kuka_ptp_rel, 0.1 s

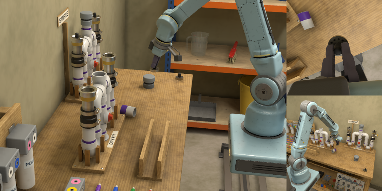R joints 25 16 8 118 -14 32 -3, 503 -148 201, 29 -10 -95, -32 -95 1, 12. Torso joints 445. Base. Camera 317 1651 903, 11 -90 -42, -99 -14 3

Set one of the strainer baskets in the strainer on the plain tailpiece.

PTP_REL {A1 -2.54, A2 -0.81, A3 0.49, A4 -0.35, A5 -1.00, A6 1.20, A7 1.38}
GRIP(0.2)
